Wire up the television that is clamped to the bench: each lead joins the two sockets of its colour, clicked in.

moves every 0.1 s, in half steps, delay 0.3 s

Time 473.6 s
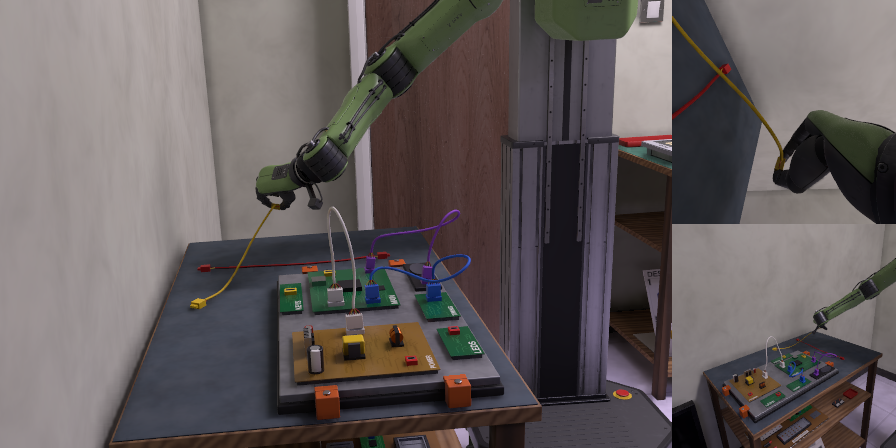C516 R463597639495572570407472522006t515532624i516560625m506545563r490543556e529532650

R523488444458540550500
R533492425452532549500
R543498410448524546500
R551500403447512540500
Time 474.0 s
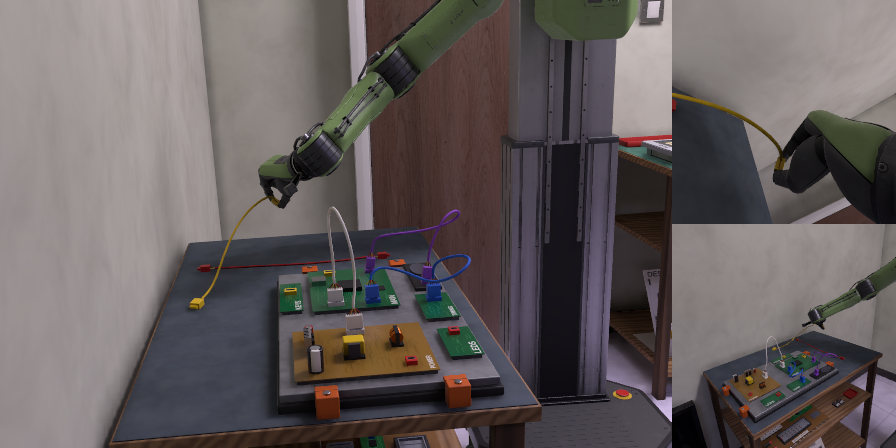C516 R465593631487585550434455560006t515532624i516560625m506545563r490544556e530532644

R556500402448500532500
R564502403449486520500
R565502407452474513500
R563504411457458503500
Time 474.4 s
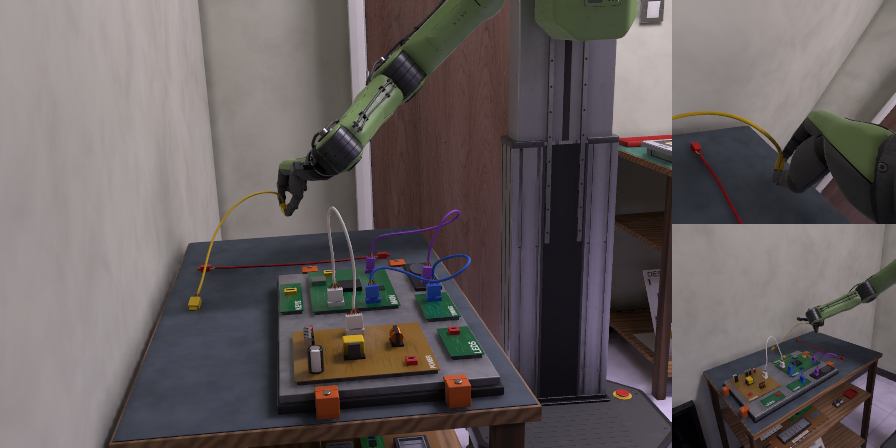C516 R473593611465591521457465583006t515532624i516560625m506545563r490544556e534536643

R552506417466442498500
R539510428476430495500
R527512439489424495500
R516516449498422498500t504525490i505476490
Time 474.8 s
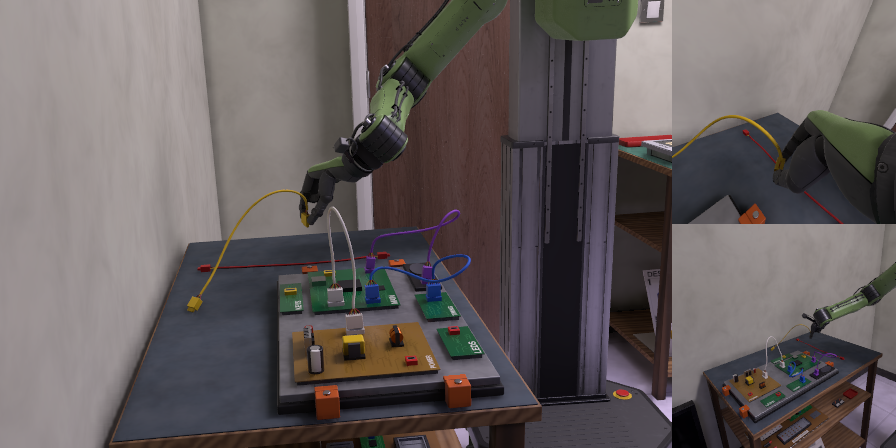C516 R486593591459589482440488579006t515532624i516560625m506545563r490544556e535538651

R509518459502420500500
R504522466506420505500
R503528474509426505500
R500538486508448503500
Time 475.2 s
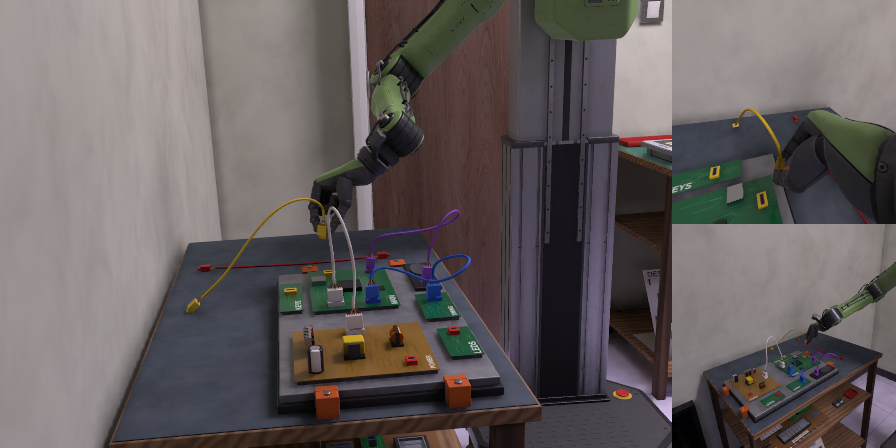C516 R491595579475588460411495545006t515532624i516560625m506545563r490544556e532535659

R498542496504474498500
R498528500
hold
hold
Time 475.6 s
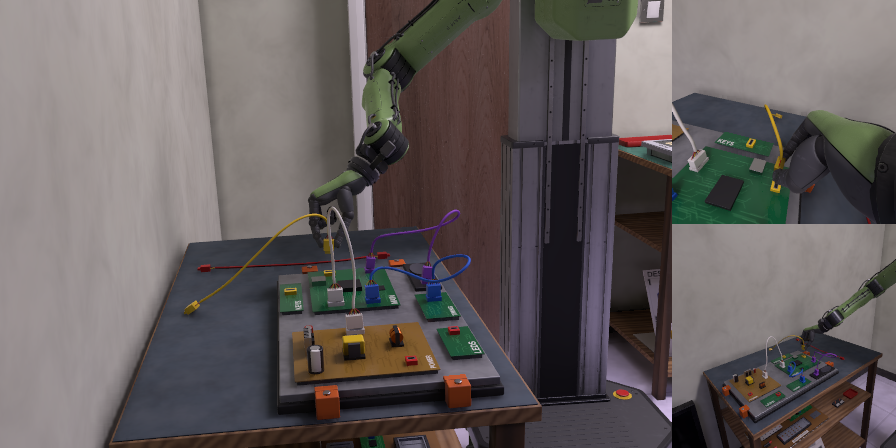C516 R493602574495590457400492495005t515533624i515560625m506545563r490544556e530533663

Rt502523491i505475489
hold
hold
hold
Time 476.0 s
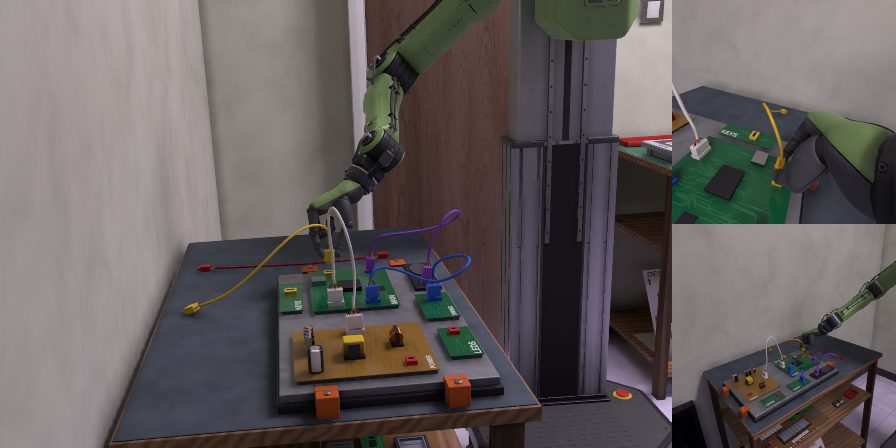C516 R493605574497590457400493494005t515533624i515560625m506545563r490544556e531534663

R498500500
hold
hold
hold
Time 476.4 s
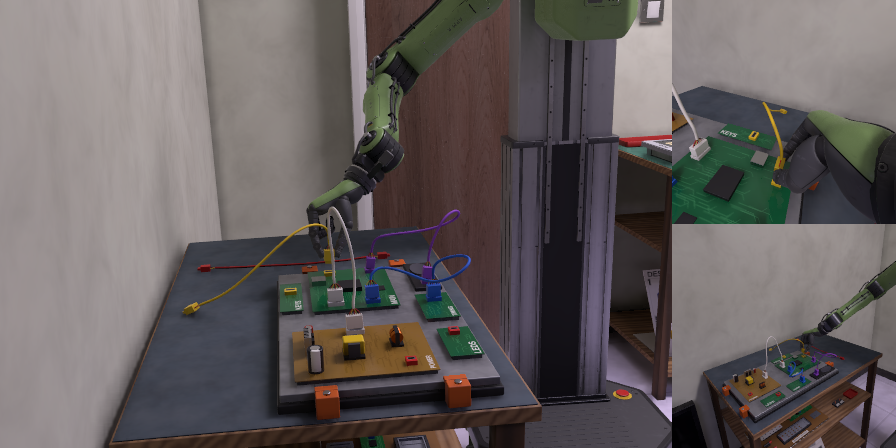C516 R493605574497590457400493494005t515533624i515560625m506545563r490544556e531534663

R500502500498500500500t502522492i504476490
R500506500498500498500t502521493i504477491
R500510502498500498500t503520493i502478491
R500510500
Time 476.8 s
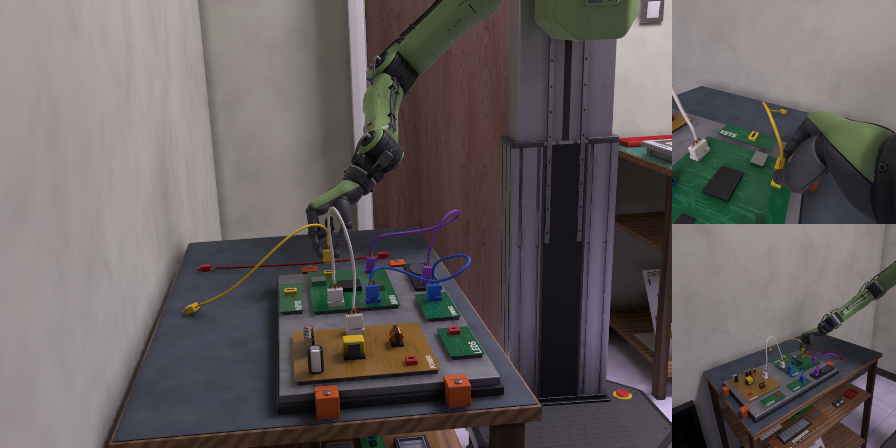C516 R492605574497590456400493494005t515533624i518560626m506545563r490544556e531534663

R500512500t507519494
R500510500t508519494
R500506500500500500500
R500502498
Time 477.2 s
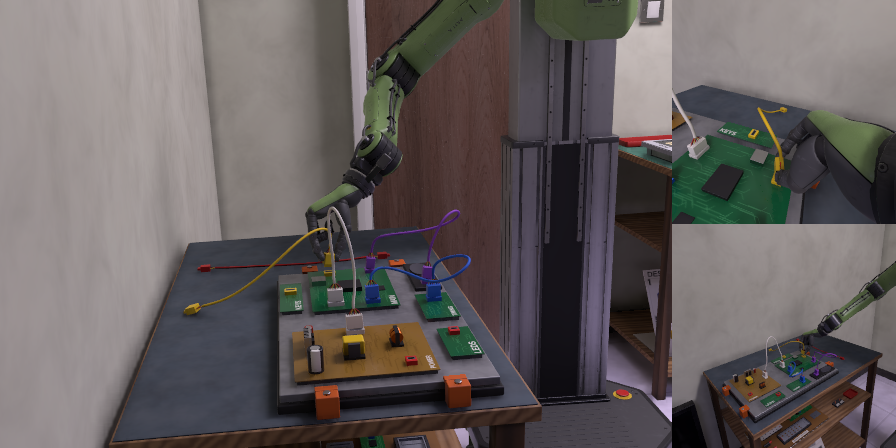C516 R492607574498590456400495494004t512533624i522559626m506545563r490544556e532535663

R503502494t507519493i498480491
R502500498
R504500502502500500500t507519493
R501500506i500481492
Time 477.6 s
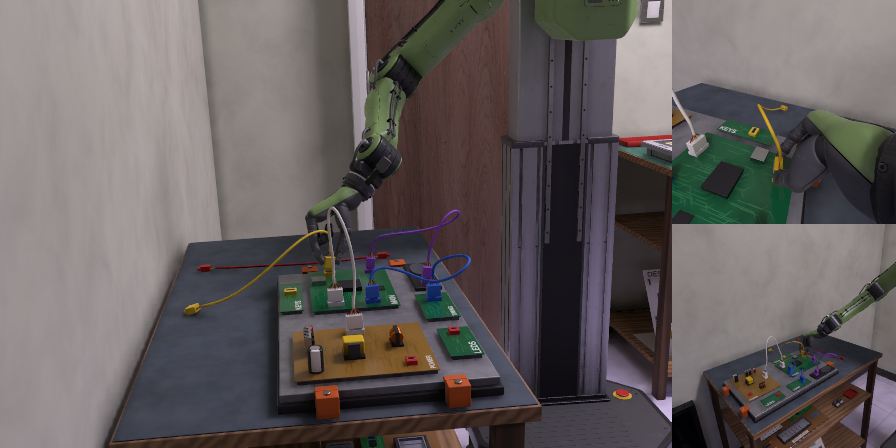C516 R492608573498590456400495494005t515532624i521560626m506545563r490544556e533536662

R499500506500500500500
R496500502t501520493
R496502498
R501502494
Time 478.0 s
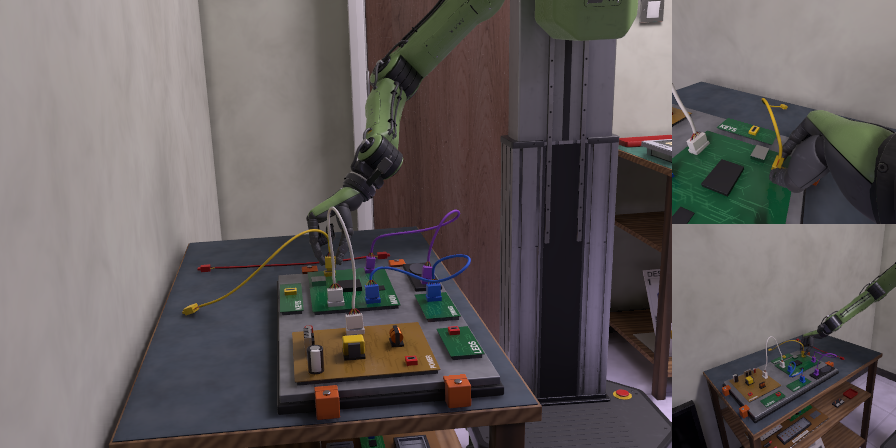C516 R493608574498590457400495494006t520531624i518559626m506545563r490544556e532536662

R503500494
R504500498
R506500503
R503502506
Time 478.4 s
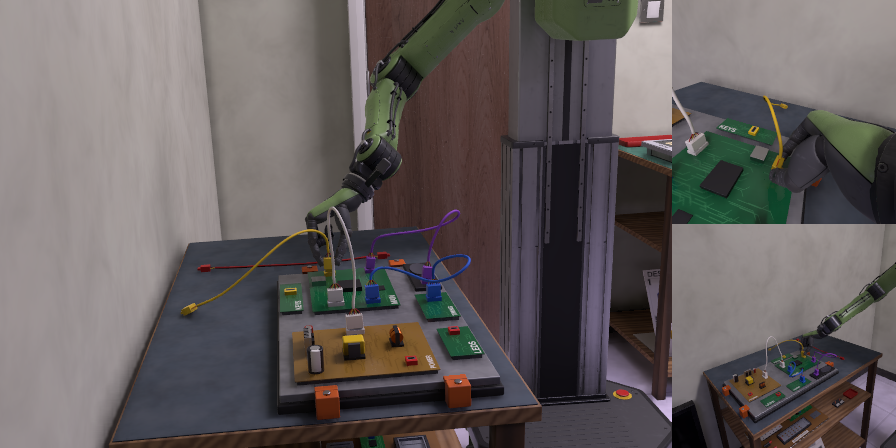C516 R492609573498590457400495494006t520532624i518560626m506545563r490544556e533536662

R497500506t499520493
R494500501500492502500
R492500497498484504500
R496502496496480502500
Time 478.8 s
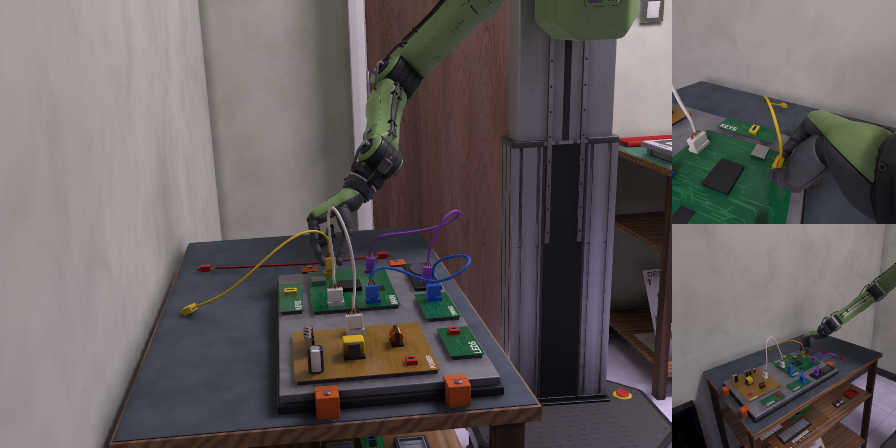C516 R493609574499590457400495494006t520532624i518560626m506545563r490544556e533536662

R500502498496482502500
R506502501500496500500
R510502501506512499500
R508502499508526499500
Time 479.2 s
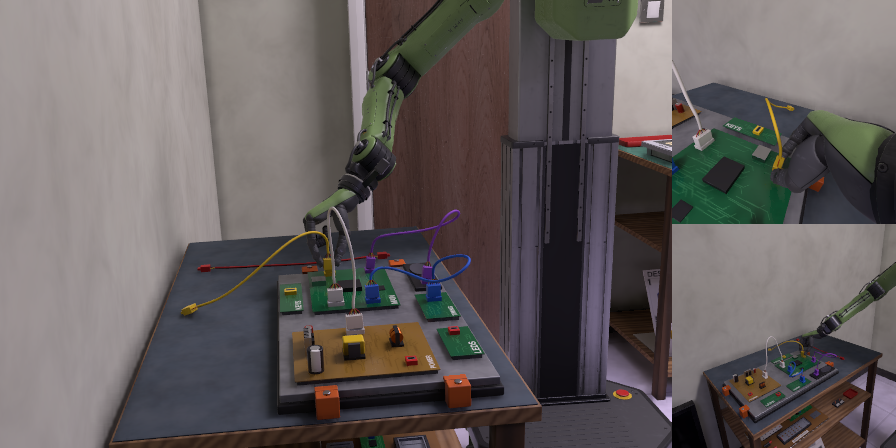C516 R492609573502589455402494483006t518532624i518560626m506545563r490544556e532535663

R504502498508532497500
R500502500506526499500
R496504502
R492504503500494502500
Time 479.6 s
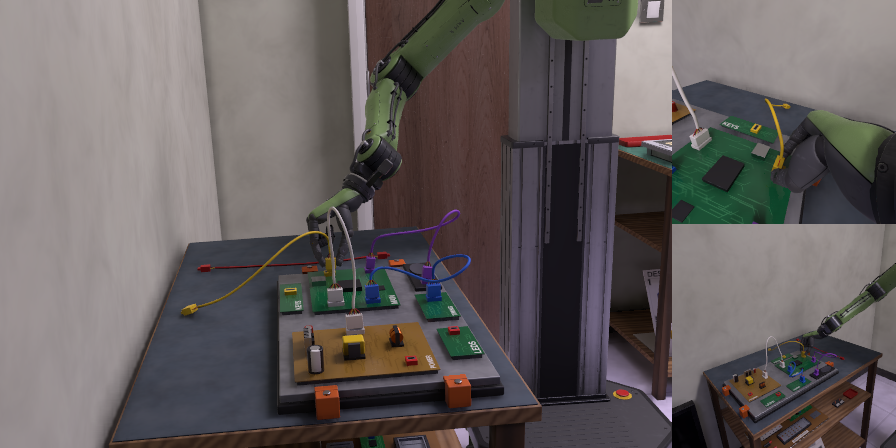C516 R493609574497591459400495496006t518532624i518560626m506545563r490544556e534537661

R490504503496476504500
R494504503496470504500
R498506504496472504500
R502504502500490502500
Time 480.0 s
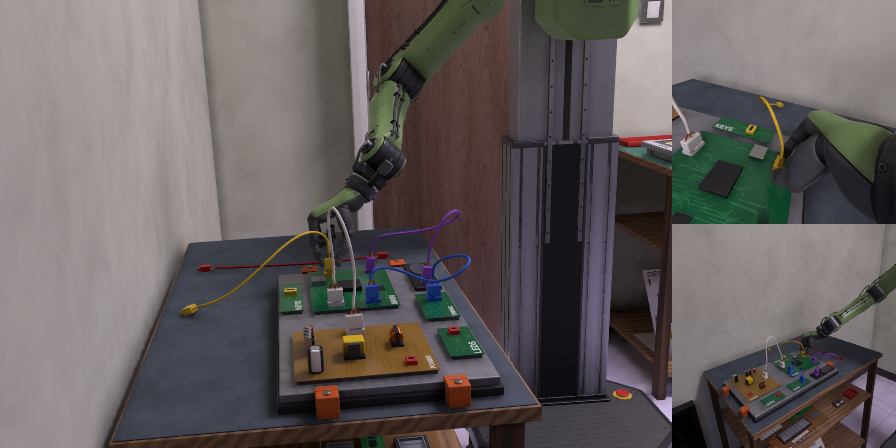C516 R492609574497591459400495496006t518532624i518560626m506545563r490544556e534538660

R502504502504508500500
R502504498504512498500
R502504498
hold
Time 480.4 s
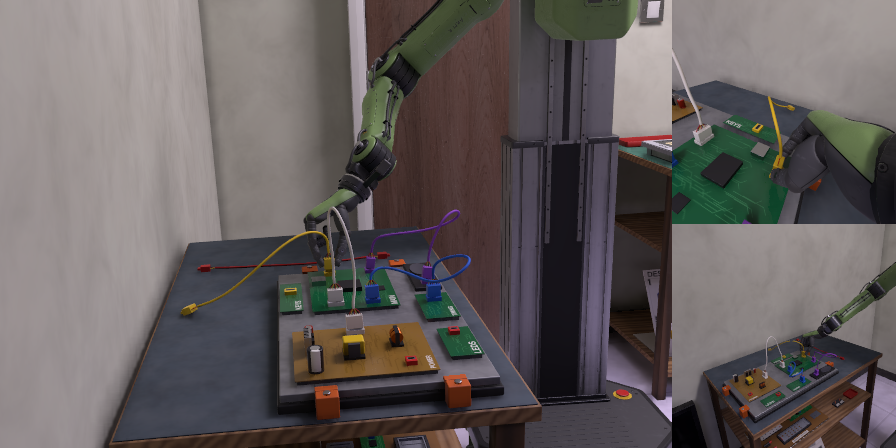C516 R492609574501591458402493483006t518532624i518560626m506545563r490544556e532535664

hold
hold
Rt500518494
R500504500500502500500t501520493i502478491
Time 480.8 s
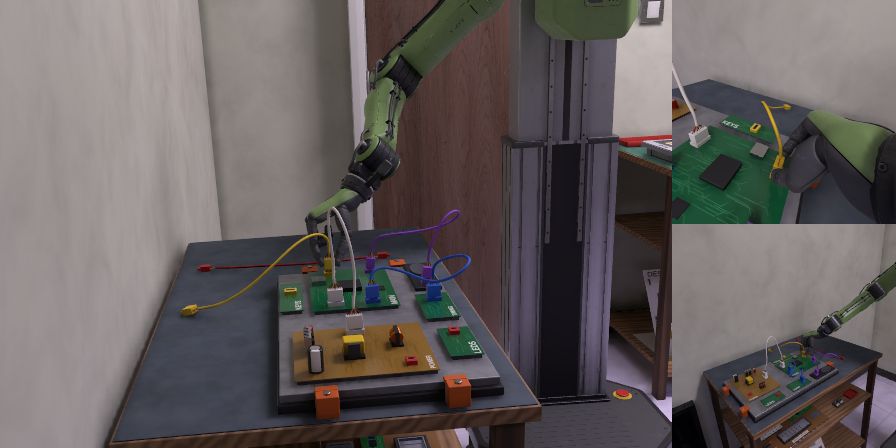C516 R492609574499591459401493487005t518532624i518560626m506545563r490544556e532536663

R500504498502506500500t501522492i502476490
R498504498502512498500i501476489
R498504498502514498500t502522492
R496504498504514498500
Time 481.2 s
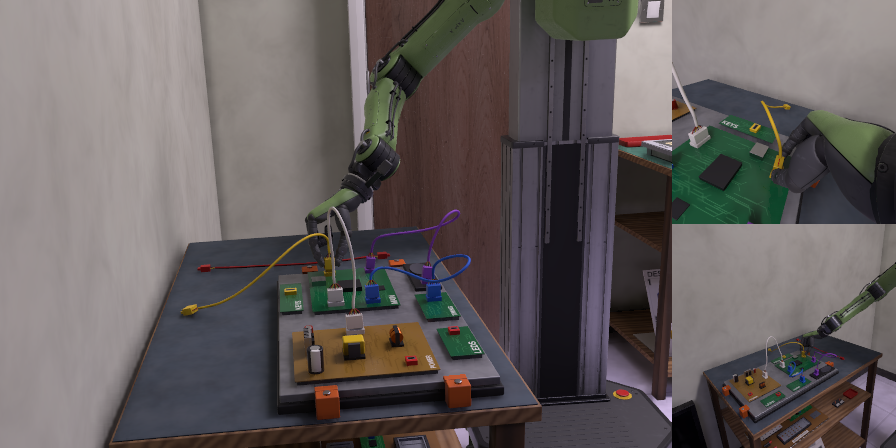C516 R492609574499591459401494489005t517532624i520560626m506545563r490544556e533536662

R494504497502504500500
R494506499500494500500
R494506501498486502500
R494506501500484502500t504523492
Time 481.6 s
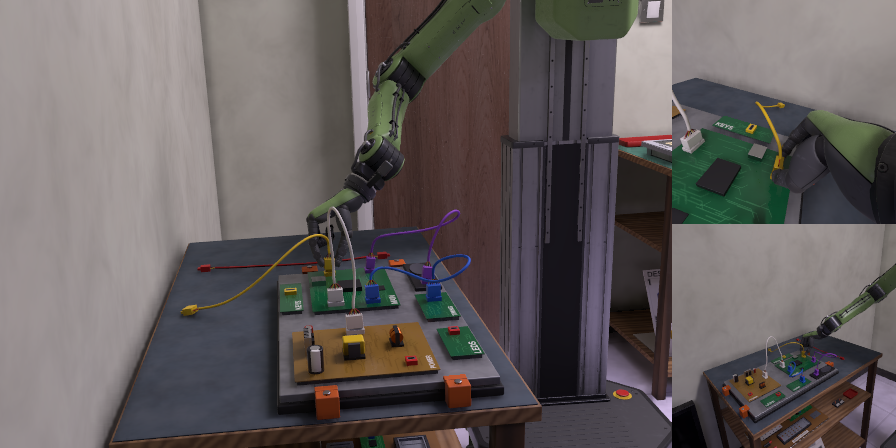C516 R492609574496592460400494496005t516532624i519560625m506545563r490544556e534537660

R494506499502496502500
R496506498506510501500
R498506496506518499500
R498506498506518499500
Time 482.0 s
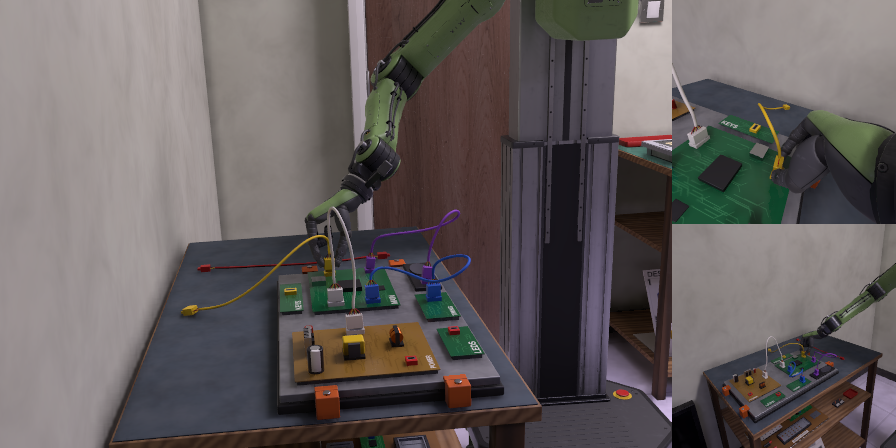C516 R492610574498591459401493488006t518532624i519559625m506545563r490544556e533536662

R498506500502508498500
R498506500500496500500
hold
R496508502500496500500
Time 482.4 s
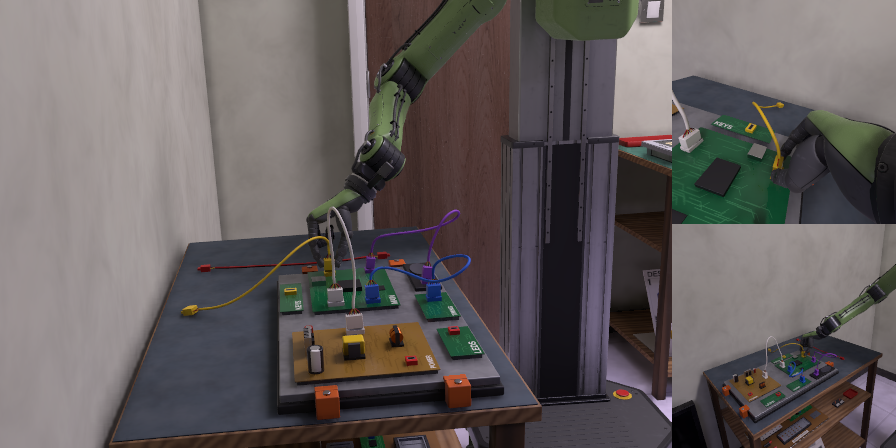C516 R492610574495593462400494497006t518532624i519559625m506545563r490544556e534538659

hold
hold
R498506500
Rt504527490i502474488
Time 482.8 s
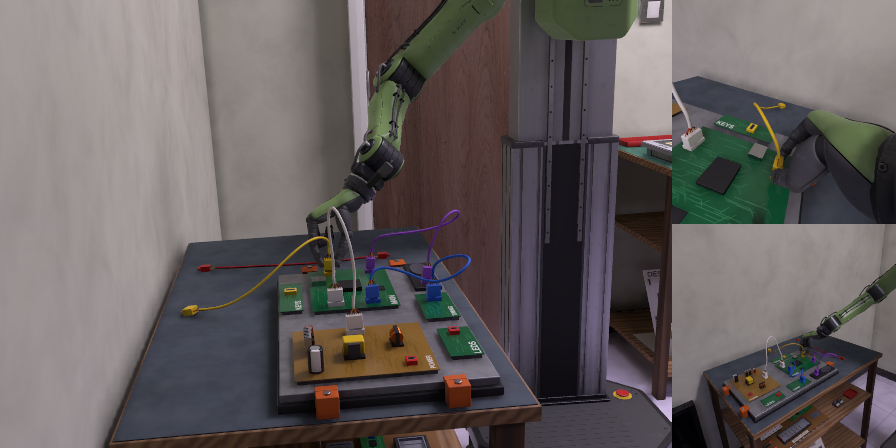C516 R492610574496592462400493494006t518532624i519559625m506545563r490544556e534537660

R498506500502508498500t504533485i503468483
R498506502502516498500t504534484
R498506502502520496500
R498506502502518496500t503534484i507468483
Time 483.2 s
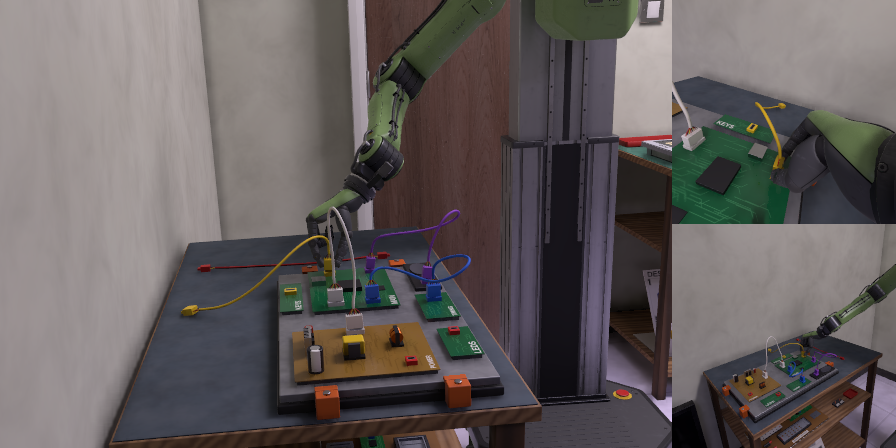C516 R492610574496592462400493494005t519532624i516559625m506545563r490544556e534537660

R498508504500506498500
R498510504498490500500
R498510504498482502500
R498510504498482502500
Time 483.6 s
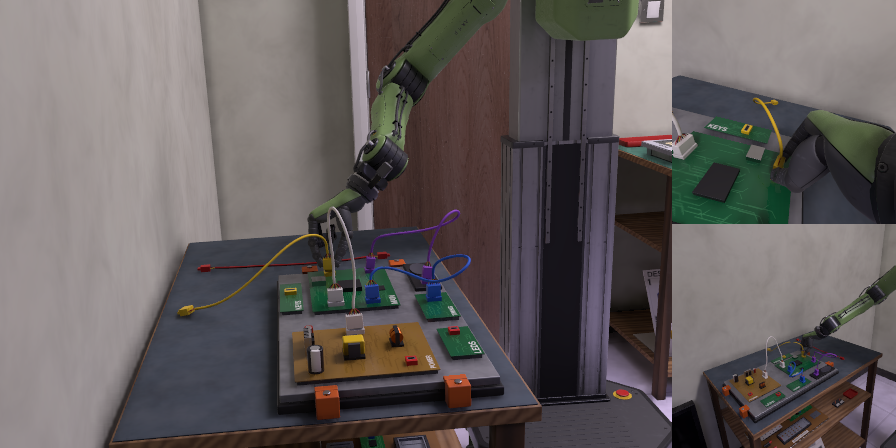C516 R492610574494593463400495505005t519533624i516559625m506545563r490544556e535539658

R498510502500496500500
R498510500502512498500t500533484
R500510500504510498500
R498512500502500498500
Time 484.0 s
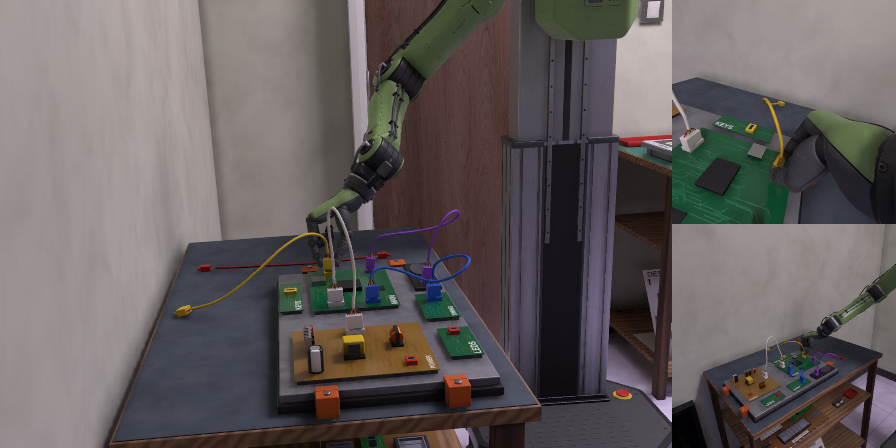C516 R492610574497592460400494494005t520533624i516559625m506545563r490544556e534537661

hold
Rt500532485i507466482
hold
hold
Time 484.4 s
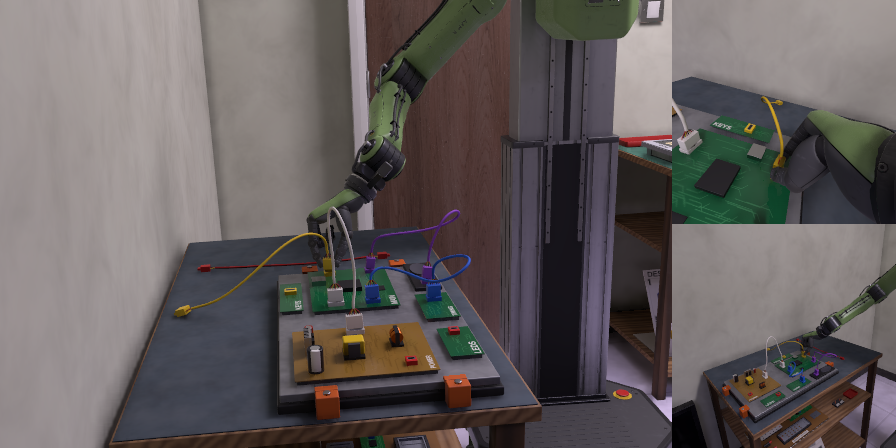C516 R492610574496592461400495497004t519533624i516560625m506545563r490544556e534538660

hold
Rt499533485
R498510502502498500500
R498508502500496500500t498532486i507467483
R498506502500492500500
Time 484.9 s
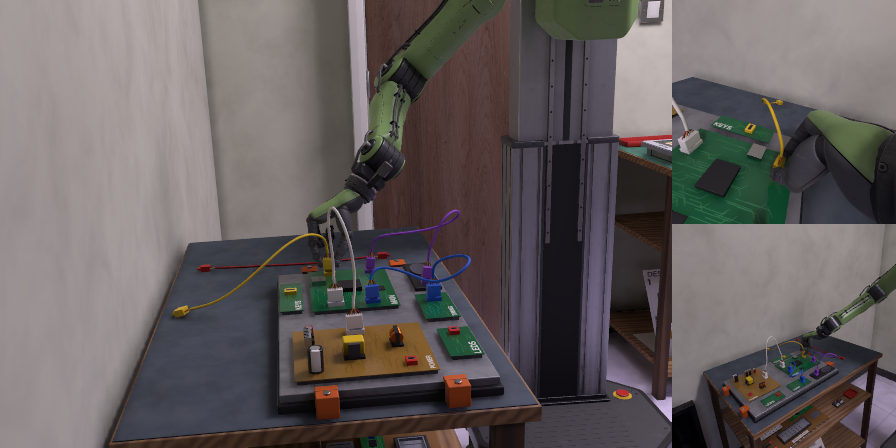C516 R492610574496592461400495497005t519533624i516560625m506545563r490544556e534538660

R498506502498486502500
R498506502500482502500
R498506502500484502500t499531486i506468483
R498506502500486502500
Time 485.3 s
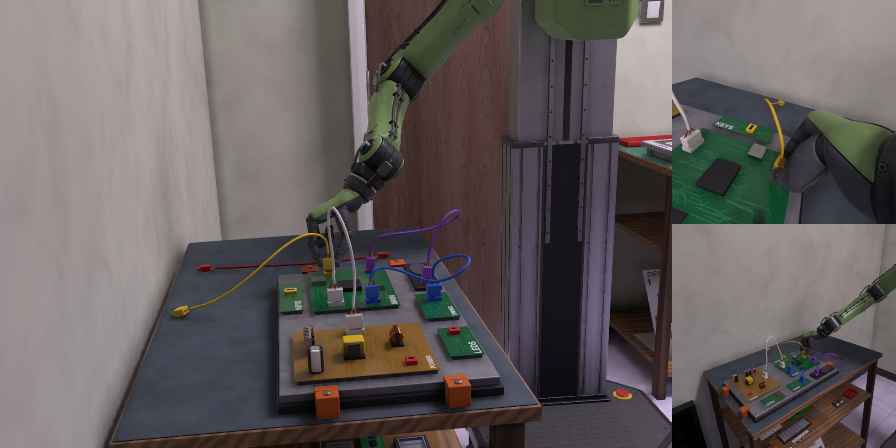C516 R492610574497592460400494493005t518532624i516560625m506545563r490544556e533537661

R498506502500488502500
R498508502500490502500
R498508502500492500500
R498508502500494500500
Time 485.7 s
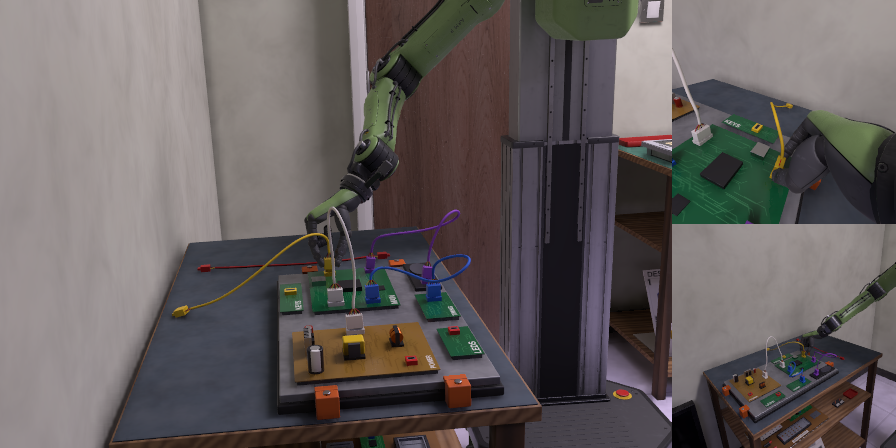C516 R492609574500591459402492483005t516532624i516560625m506545563r490544556e532535663

hold
hold
R498504502502502500500
R498502502502506500500t500528488i505471485
